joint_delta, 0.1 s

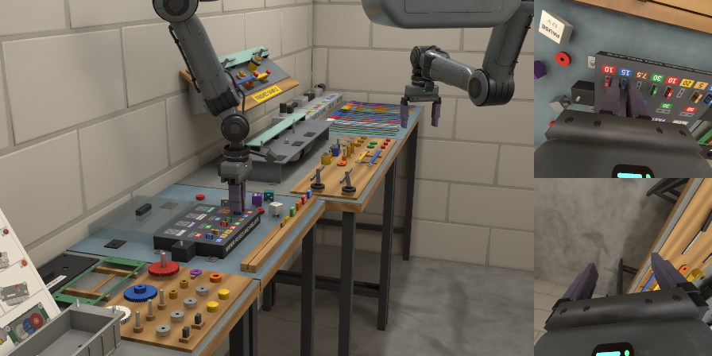R joints 13 0 -4 88 3 -101 2, 504 -218 176, 0 0 -100, 0 100 0, 94. L joints 21 80 -89 108 -25 -26 160, 162 428 61, -1 -1 -100, -85 52 0, 17. Torso joints 677. Base. Camera -1393 677 610, 94 -20 -29, -21 -98 0

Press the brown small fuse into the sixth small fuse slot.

L498506495537500471413500
